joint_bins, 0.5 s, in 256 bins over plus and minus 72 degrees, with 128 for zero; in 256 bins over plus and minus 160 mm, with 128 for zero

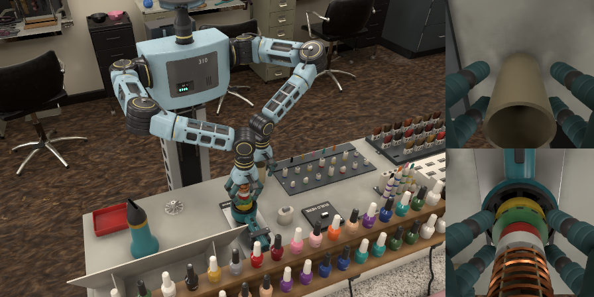R joints 90 9 -105 71 -85 76 -23, 516 -7 107, 0 0 -100, -10 -100 0, 44, tips 18 -30 131, 19 31 131, -19 30 131, -19 -31 131. L joints 99 37 -128 117 -99 58 -16, 377 137 40, 0 0 -100, -10 -100 0, 51, tips 18 34 130, 19 -34 131, -19 -33 130, -19 33 131. Torso joints 696. Base. Camera 1233 -399 929, -72 33 -61, 44 90 -4

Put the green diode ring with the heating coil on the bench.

129 128 129 129 129 129 128 39 128 138 124 128 112 122 128 112 122 128 144 122 128 128 128 128 128 128 128 119 128 128 129 128 128 128 128 129 129 128 128 128 128 128 128 128
